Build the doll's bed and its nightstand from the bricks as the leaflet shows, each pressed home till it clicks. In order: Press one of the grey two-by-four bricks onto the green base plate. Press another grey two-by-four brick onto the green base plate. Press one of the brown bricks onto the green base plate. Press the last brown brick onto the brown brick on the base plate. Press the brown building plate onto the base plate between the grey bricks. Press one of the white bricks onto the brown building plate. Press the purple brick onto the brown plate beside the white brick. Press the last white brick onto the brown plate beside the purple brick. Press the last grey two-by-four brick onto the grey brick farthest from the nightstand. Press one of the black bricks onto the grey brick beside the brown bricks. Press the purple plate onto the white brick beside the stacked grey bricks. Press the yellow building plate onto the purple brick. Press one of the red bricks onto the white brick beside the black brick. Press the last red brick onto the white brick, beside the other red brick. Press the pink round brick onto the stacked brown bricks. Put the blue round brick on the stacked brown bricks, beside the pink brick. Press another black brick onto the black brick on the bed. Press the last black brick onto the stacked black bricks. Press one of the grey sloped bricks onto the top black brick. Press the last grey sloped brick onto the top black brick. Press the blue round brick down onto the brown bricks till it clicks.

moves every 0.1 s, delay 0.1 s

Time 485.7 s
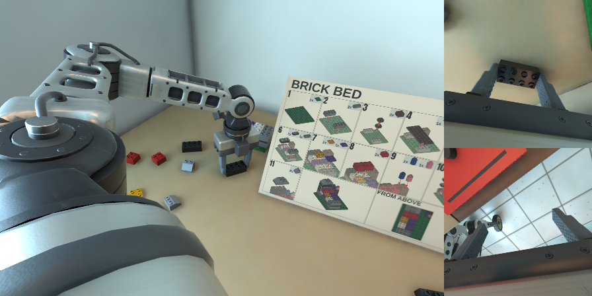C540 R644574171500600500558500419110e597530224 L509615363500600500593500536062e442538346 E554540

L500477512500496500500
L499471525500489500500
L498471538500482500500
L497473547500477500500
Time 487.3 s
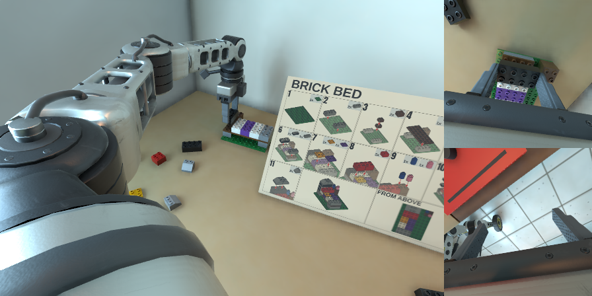C540 R644574171500600500558500419110e597530224 L507600410500600500544500590062e465537351 E554540

L500510499
L500512500
L501511500
L501508500
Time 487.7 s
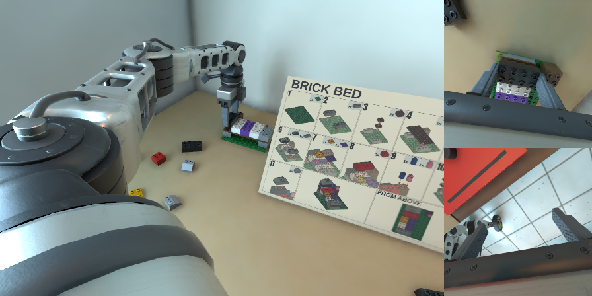C540 R644574171500600500558500419110e597530224 L507604409500600500545500590062e465539351 E554540

L502505499
L502504499
L501505500
L500506500
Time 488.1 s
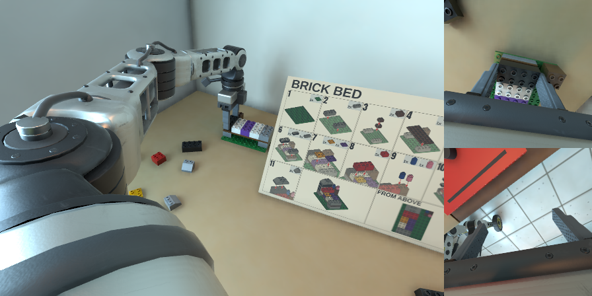C540 R644574171500600500558500419110e597530224 L507607409500600500544500590062e466540351 E554540

L500509500
L500514500
L500519500
L500517500
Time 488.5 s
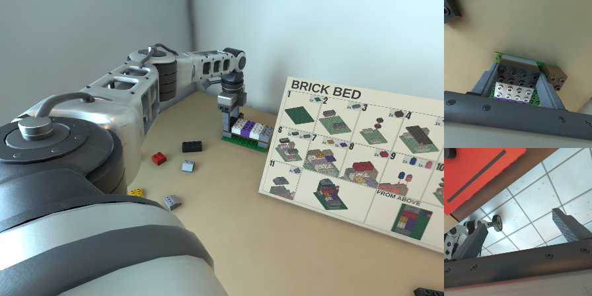C539 R644575171500600500558500419110e597530225 L508608410500600500544500590062e468541352 E554540

L500516500
L500509500
L500502500
L500500500
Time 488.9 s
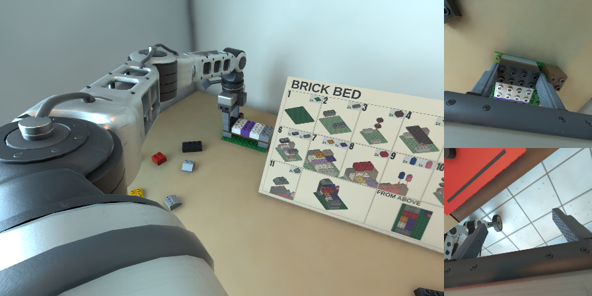C540 R644574171500600500558500419110e597530225 L507607410500600500544500590062e467541351 E554540

hold
hold
hold
L500500499500500500510
L500500499500500500507
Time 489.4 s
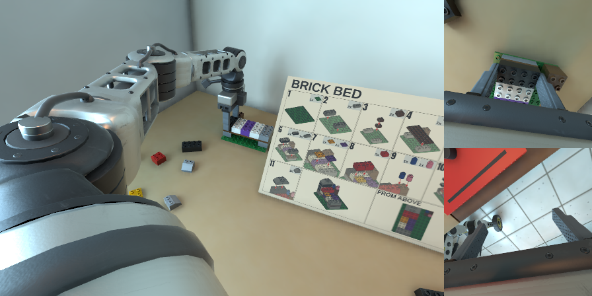C540 R644574171500600500558500419110e597530224 L507607409500600500544500590062e466541351 E554540

hold
hold
L498493499
L495481498
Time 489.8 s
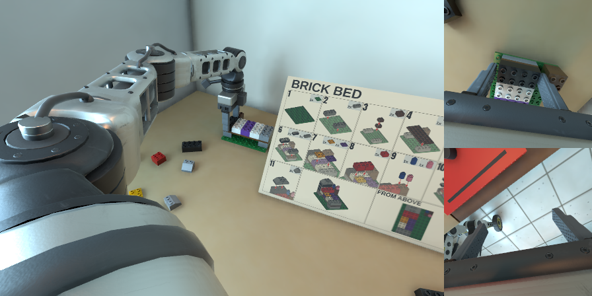C540 R644574171500600500558500419110e597530224 L507607409500600500544500590069e466540351 E554540

L482476492500501500500e472485499
L463482481500502500500
L448490473499503500477
L443494471499504500500
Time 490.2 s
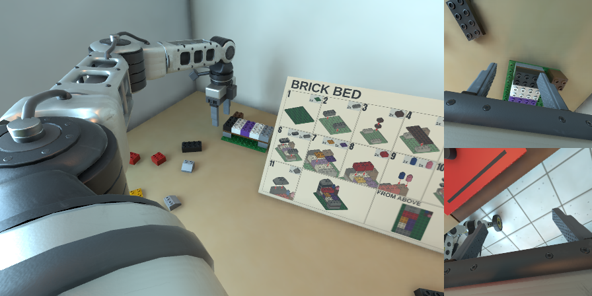C540 R644574171500600500558500419110e597530224 L496599404500600501546499589069e453536350 E554540

L443496471499504500500
L443498470500504500500
L442499470500505500500
L442500470499505500500e455495464
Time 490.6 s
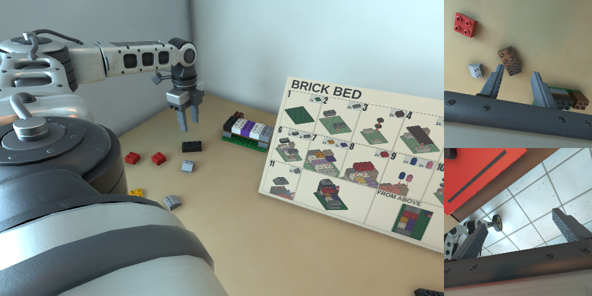C540 R644574171500600500558500419110e597530224 L471597391500600501552499586046e427532339 E554540

L443501471499505500500
L443502471499504500500
L442503470499504501500
L443504470499505500500e474495457
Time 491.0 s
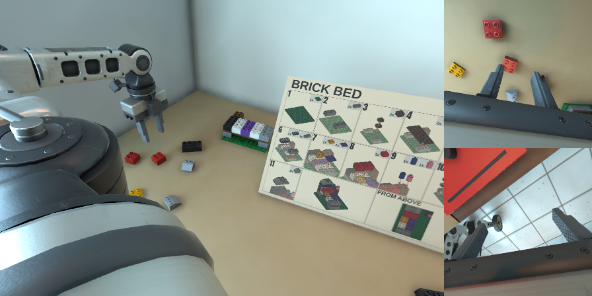C540 R644574171500600500558500419110e597530224 L446598378500600500558499582046e409529321 E554540

L444505471499505500500e478497457
L444507471500504500500e482497457
L445509472500503500500e486497459
L448511474500503500500e490499464
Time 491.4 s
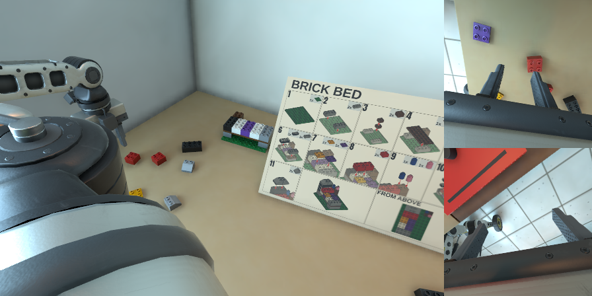C540 R644574171500600500558500419110e597530224 L418601364501600500563499577046e397527297 E554540

L458514478500503501500e494502475
L471516485e497503486
L483513492499501500500e498505492
Re500502499 L493506496e499504497
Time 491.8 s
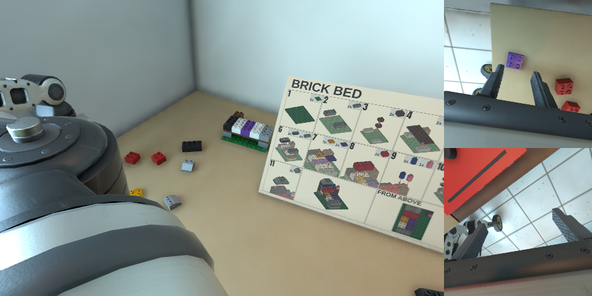C540 R644574171500600500558500419110e597530224 L405606357500600500566500575046e395528290 E554540

L499502499
L501500500500500501500
hold
hold
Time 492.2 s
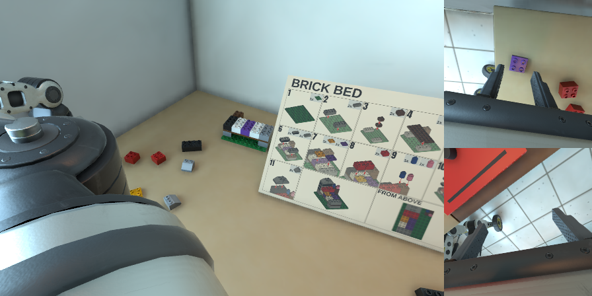C540 R644574171500600500558500419110e597530224 L404607357500600500566500575046e395528289 E554540

L500507501
L500513501
L500516501
L500515500
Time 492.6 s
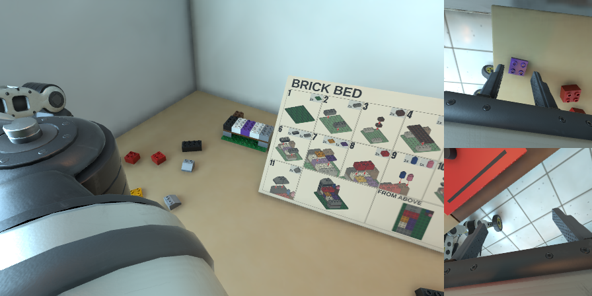C540 R644574171500600500558500419110e597530224 L404612357500600500566500575046e395530291 E554540

L500511500
L500506500
L500503500
hold
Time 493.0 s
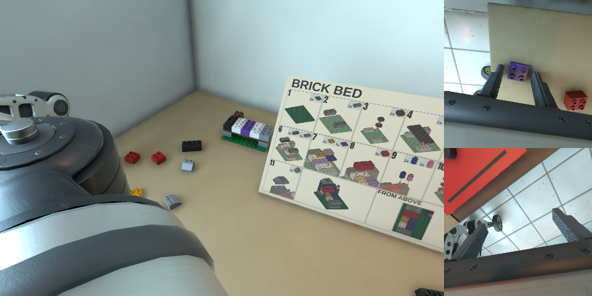C540 R644574171500600500558500419110e597530224 L404615357500600500566500575046e395531291 E554540

hold
L500500500500500500460
L500500500500500500460
L500500500500500500471
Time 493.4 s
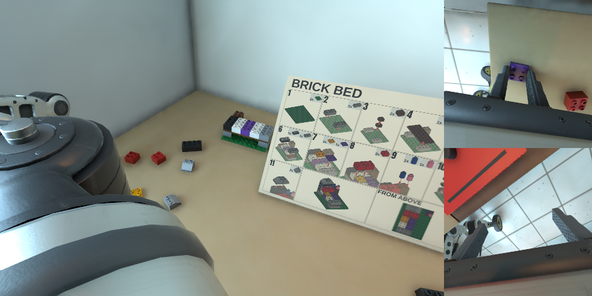C540 R644574171500600500558500419110e597530224 L404615357500600500566500575025e395531291 E554540

hold
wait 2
L508491503
L518482506500499500500
L533481512500498500500
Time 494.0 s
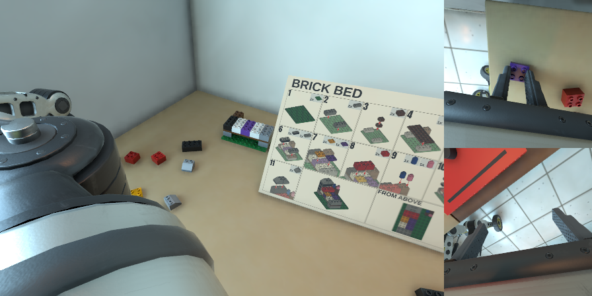C540 R644574171500600500558500419110e597530224 L407612358500600500566500575024e396530292 E554540

L545484517500498500500
L553487519500498500500e508500528
L555489520500497500500e511505533
L556489521500497499500
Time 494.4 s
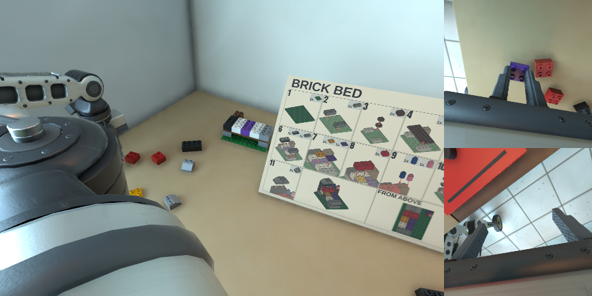C540 R644574171500600500558500419110e597530224 L427606365500600500563500578024e398528300 E554540

L556490521500497499500
L556491520500496500500
L556491520500496500500
L556492520501497500500
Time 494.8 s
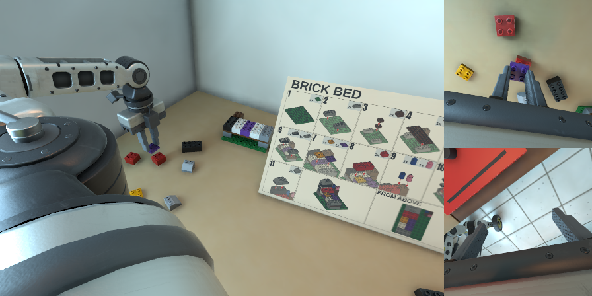C540 R644574171500600500558500419110e597530224 L451602374500600500559500581024e406530317 E554540

L555493520501497500500
L555493520500496500500
L556493521500496499500
L557493521500497499500
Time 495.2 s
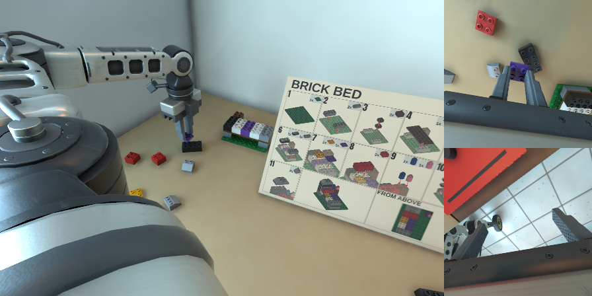C540 R644574171500600500558500419110e597530224 L476598382500600500554501584024e420532333 E554540

L557494520501497500500
L556495520501497500500
L556495521501497500500e553500521
L556496521501497500500e557498517
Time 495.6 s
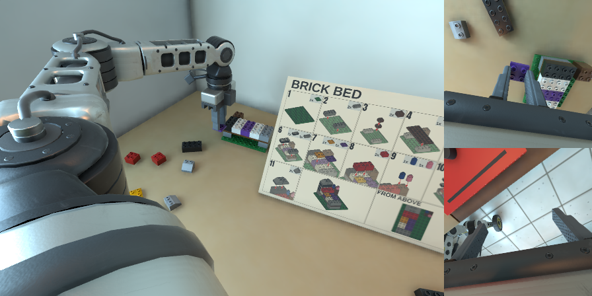C540 R644574171500600500558500419110e597530224 L500596391500600499550500587024e441534346 E554540

L556497521501497500500e562501512
L553500519500497500500e563502506
L547503517501498499500
L531509512501499499500
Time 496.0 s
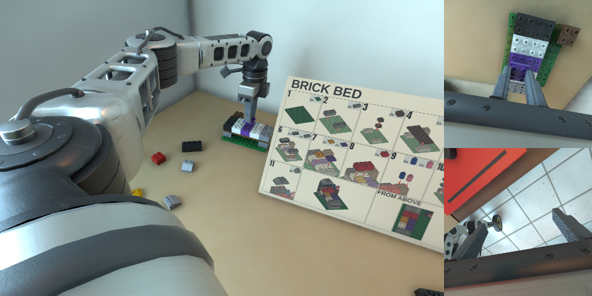C540 R644574171500600500558500419110e597530224 L524595399500600499546501589024e468534351 E554540

L515515507
L505511504501500500500
L501504502
hold
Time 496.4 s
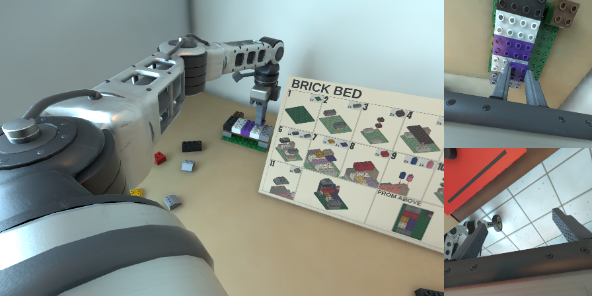C540 R644574171500600500558500419110e597530224 L531599402500600500545500589024e481537350 E554540

hold
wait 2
L499503500
L499506500500499500500
L500506500
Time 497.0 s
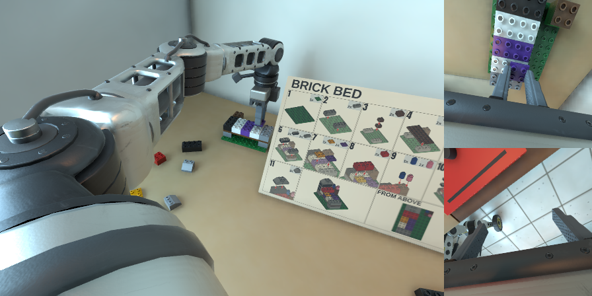C540 R644574171500600500558500419110e597530224 L531600402500600500545500589024e481537350 E554540

L501505500
L500506500
L500509500
L500513500
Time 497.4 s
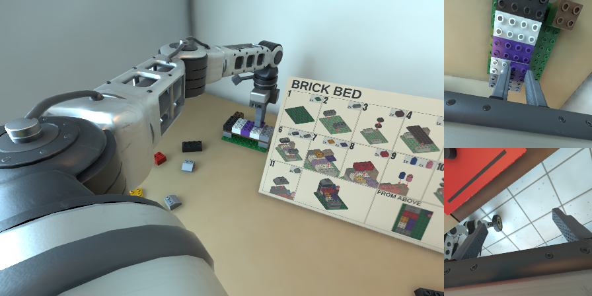C540 R644574171500600500558500419110e597530225 L531602402501600500544500590024e481538350 E554540

L500514500
L500513500
hold
L500507500
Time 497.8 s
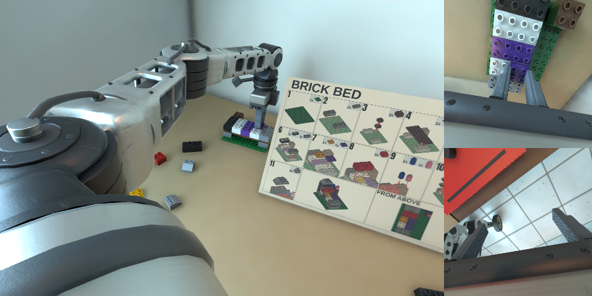C539 R644574171500600500558500419110e597530225 L531603403501600501544499590024e482539351 E554540

L500502500
L500501500
hold
hold
L500500499499500500510
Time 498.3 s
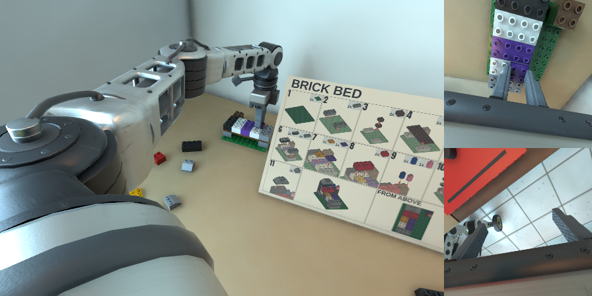C540 R644574171500600500558500419110e597530224 L531602402500600500544499590024e481538350 E554540

L500500499499500500506
hold
hold
L495496499
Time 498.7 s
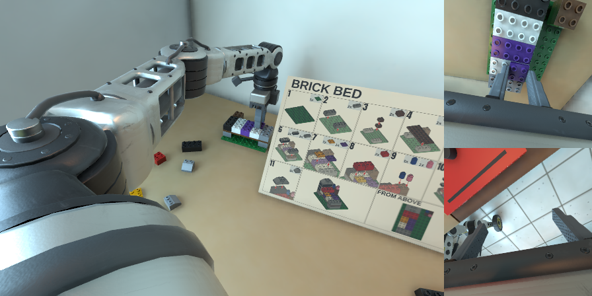C540 R644574171500600500558500419110e597530224 L531602402501600500544500590030e481538350 E554540

L488489497500501501500
L475486492500504500500
L461490485500507500500
L450495479500508500516
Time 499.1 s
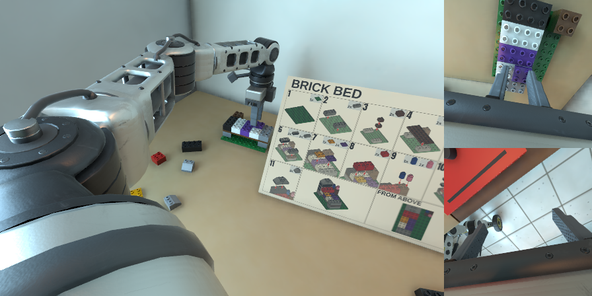C540 R644574171500600500558500419110e597530224 L525599400500600500547500588030e473536351 E554540

L447498476500509500500e435492491
L447500473499511500500
L448501471499512500500
L449502469499512500500
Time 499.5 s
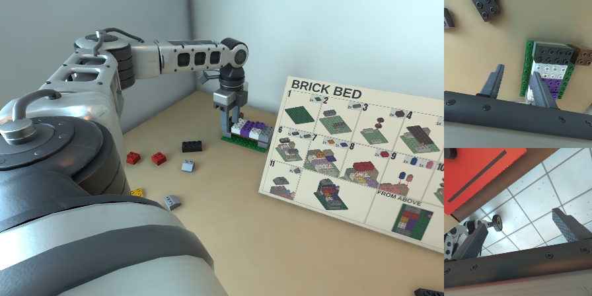C540 R644574171500600500558500419110e597530224 L503598390500600501559499581046e445534348 E554540

L450503468499512500500
L450503467499512500500
L451504465499512500500
L453505464500512500500e458497461
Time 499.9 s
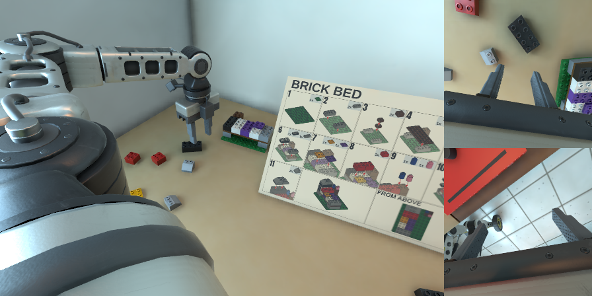C540 R644574171500600500558500419110e597530224 L481599377500600500572499569046e423532335 E554540

L454506463500512501500
L456506461499512500500
L457507459499511500500
L460508460499510500500e475493450
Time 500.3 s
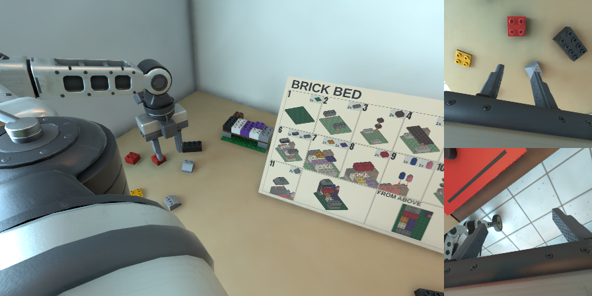C540 R644574171500600500558500419110e597530224 L461601360500600501584499555046e406530317 E554540

L464509462499509501500e481494453
L472511468500507500500e488493461
L480512476500504500500e493495472
L489509486499502500500
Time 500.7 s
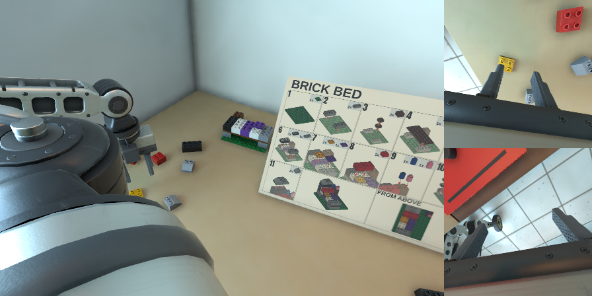C540 R644574171500600500558500419110e597530224 L446605344500600501590499543046e397526296 E554540

L496504494
L499501499
hold
hold
L500506501
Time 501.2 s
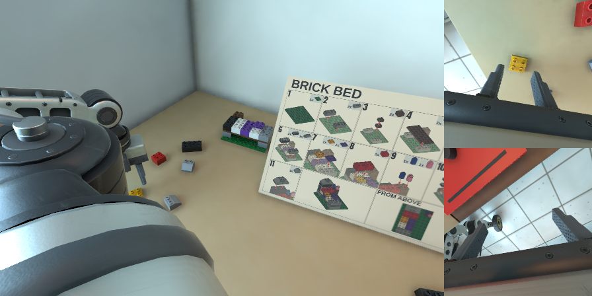C540 R644574171500600500558500419110e597530224 L443607341500600500591500541046e396525292 E554540

L499513501
L500516500
L500515500
L500511500
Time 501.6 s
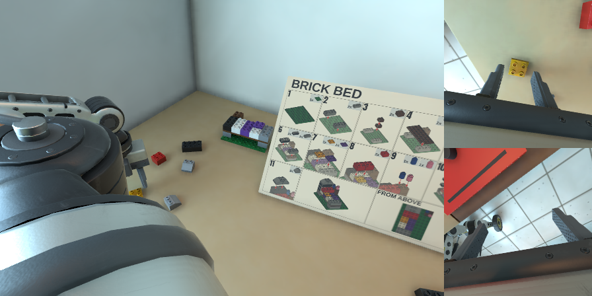C540 R644574171500600500558500419110e597530224 L443612341500600500591500541046e396526294 E554540

L500507500
hold
hold
L500500500500500500460
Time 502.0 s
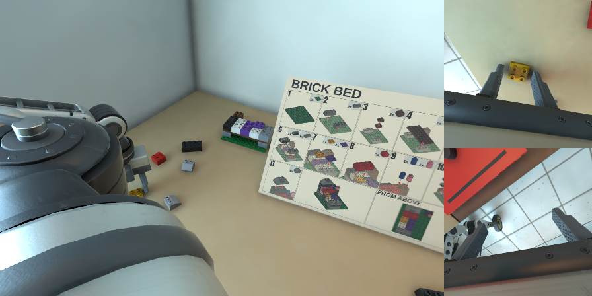C540 R644574171500600500558500419110e597530224 L443615341500600500591500541046e397527296 E554540

L500500500500500500460
L500500500500500500460
hold
hold
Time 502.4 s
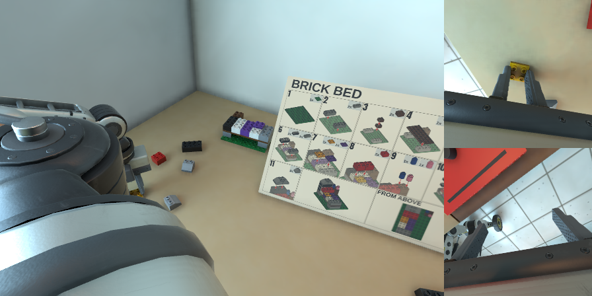C540 R644574171500600500558500419110e597530224 L443615341500600500591500541024e397527296 E554540

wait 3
L506490505500499500500e501503503
L514480511500497500500e502502508
L527478520500494500500e508505525
L539481529500492501500e514510541
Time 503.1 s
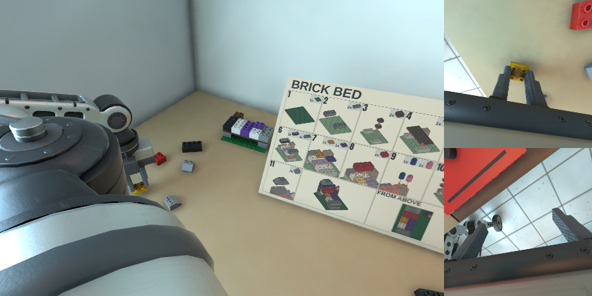C540 R644574171500600500558500419110e597530224 L447610344500600500590500544024e397527298 E554540

L546483535500489501500
L547485536500487500500
L548486536500487499500
L548487536501487500500
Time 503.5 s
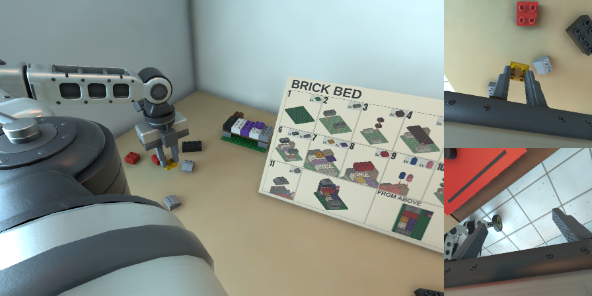C540 R644574171500600500558500419110e597530224 L467602359500600499581501559024e406531318 E554540

L548488536501486500500
L548489536501486500500
L548490537501486500500
L549491537500487500500
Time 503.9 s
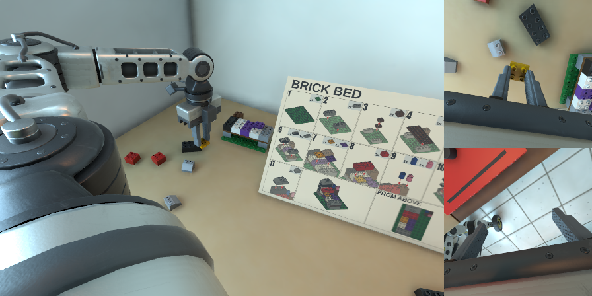C540 R644574171500600500558500419110e597530224 L488597375500600500567500575024e424532336 E554540

L549492537501487499500e552500527
L548494536501488500500e554498522
L546496535501489500500e557499516
L541501532501491500500e555501511
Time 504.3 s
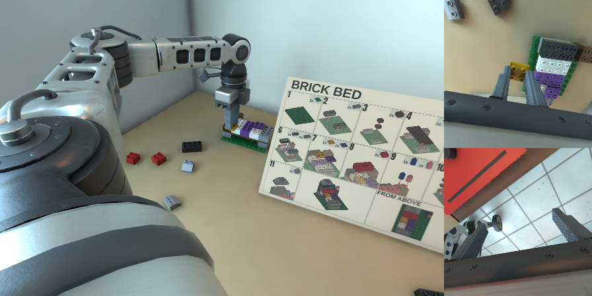C540 R644574171500600500558500419110e597530224 L509594390500600499551501586024e448533348 E554540

L527509522501495500500
L513516512501498500500
L503512505
L500505502
